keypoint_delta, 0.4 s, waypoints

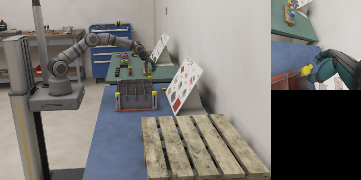R 85 515 1919, 1 100 -2, 79 0 61, 42, tips 12 12 105, 20 66 105, 5 67 105. Base. Camera 1444, -1 32 95, 100 3 0

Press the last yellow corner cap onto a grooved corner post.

R500493500500501500500501500t500500500i500500500m500501500 B500500500
